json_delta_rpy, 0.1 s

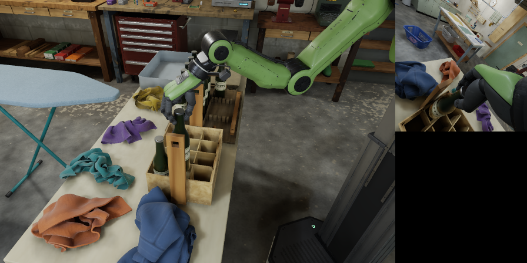R 666 -188 327, 0 -3 -100, 100 -4 0, 21, tips 15 28 124, 24 64 126, 6 64 125, -10 43 56. Base. Camera 815 434 773, -25 -75 -61, -95 31 1

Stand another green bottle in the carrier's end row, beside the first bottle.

{"arm": {"position": {"x": 0.7, "y": 0.1, "z": -2.8}, "rotation": {"roll": 0.0, "pitch": 0.0, "yaw": 0.2}, "grip": 0.06}}
